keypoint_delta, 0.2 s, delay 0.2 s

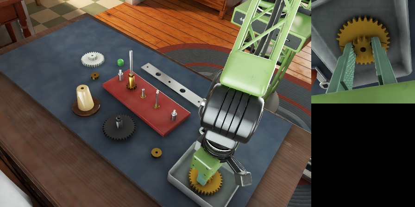R 154 576 299, 1 100 0, -71 0 -71, 28. Camera 606, 4 73 69, 100 -5 0

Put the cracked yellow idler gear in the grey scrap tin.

R500505500511500511489499490
